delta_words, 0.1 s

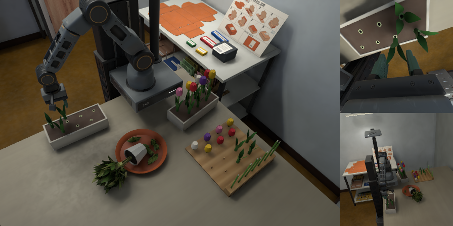R -474 879 758, 0 100 0, -90 0 -44, 45. Base. Camera 1058, 4 77 64, 100 -5 0

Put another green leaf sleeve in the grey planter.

R right 1 down 17 tipaway 0 close 2 B500500500
